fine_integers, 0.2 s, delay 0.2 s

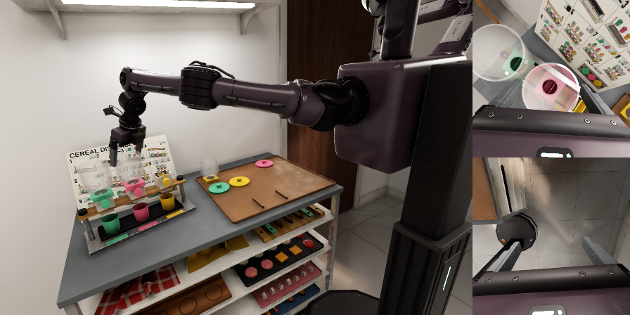R 361 -468 1211, 0 0 -100, 7 -100 0, 110. L 545 686 1079, 32 27 -91, 64 -77 0, 105. Base. Camera -354 678 1355, 84 -40 -36, -45 -89 -8
36128,-46750,121052,31389,1064,14,11000,54548,68631,107926,-27521,-10005,-6038,10473,0,0,0

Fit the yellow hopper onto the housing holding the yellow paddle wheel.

36116,-46751,121052,31400,1065,17,11000,54741,66464,113249,-27563,-9952,-6046,10873,-4,-16,-4
